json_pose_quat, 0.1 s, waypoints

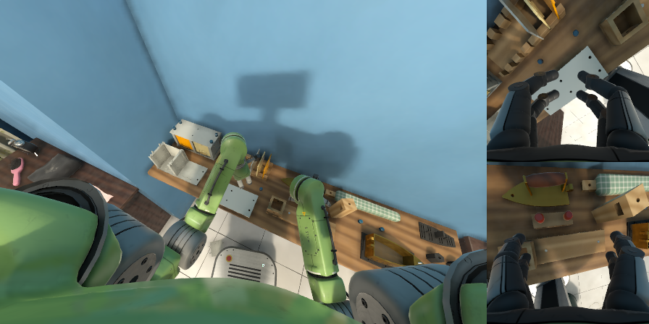R 380 -221 980, 24 -33 -91, -34 -91 24, 126, tips 18 -74 147, 18 74 147, -18 74 147, -18 -74 147. L 430 74 1002, 9 -8 -99, -84 -55 -3, 28, tips 18 22 147, 18 -22 147, -18 -22 146, -18 23 147. Base. Camera 101 11 1648, 54 9 -84, 17 -99 0
{"right": {"position": [0.380, -0.221, 0.980], "rotation": [0.148, 0.965, -0.155, 0.150], "gripper": 0.126, "thumb": [0.018, -0.074, 0.147], "index": [0.018, 0.074, 0.147], "middle": [-0.018, 0.074, 0.147], "ring": [-0.018, -0.074, 0.147]}, "left": {"position": [0.430, 0.074, 1.002], "rotation": [0.013, 0.878, -0.475, 0.060], "gripper": 0.028, "thumb": [0.018, 0.022, 0.147], "index": [0.018, -0.022, 0.147], "middle": [-0.018, -0.022, 0.146], "ring": [-0.018, 0.023, 0.147]}, "base": [0.000, 0.000, 0.000]}

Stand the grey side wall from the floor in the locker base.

{"right": {"rotation": [0.147, 0.966, -0.151, 0.152]}, "left": {"position": [0.404, 0.052, 1.001], "rotation": [0.021, 0.838, -0.542, 0.061], "thumb": [0.018, 0.024, 0.147], "ring": [-0.018, 0.022, 0.147]}, "base": [0.000, 0.000, -0.001]}
